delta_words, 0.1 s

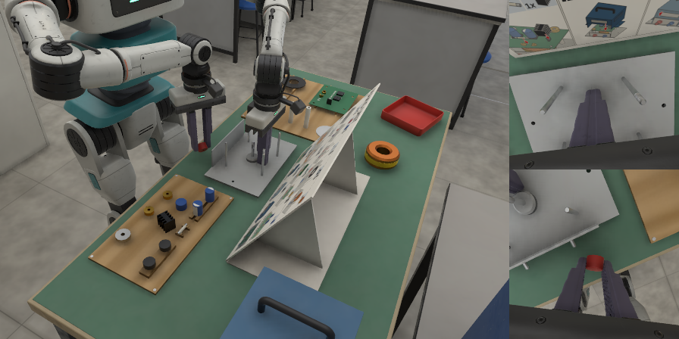R -107 649 852, 2 100 -3, -88 1 -48, 24. L 57 671 825, 1 100 0, -47 0 -88, 0. Base. Camera 686, 3 65 76, 100 -5 0

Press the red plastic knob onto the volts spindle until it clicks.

R right 14 up 1 away 38 tipnear 12 ccw 15 tipright 10 close 24 L down 18 tipaway 0 open 1 B500500500
